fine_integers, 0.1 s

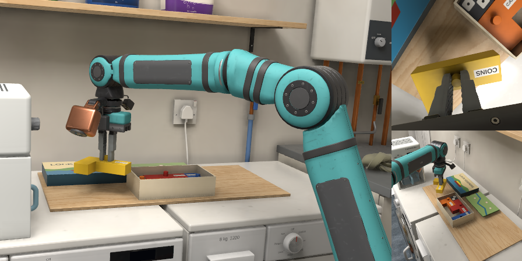R 814 225 114, 0 0 -100, -81 -58 0, 13. Base. Camera -343 864 428, 77 -62 -17, -62 -78 6
81430,22486,11409,-27912,14395,-25,1283,0,0,0

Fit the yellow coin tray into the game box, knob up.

79432,18880,12665,-22970,21443,-27,846,4,1,0
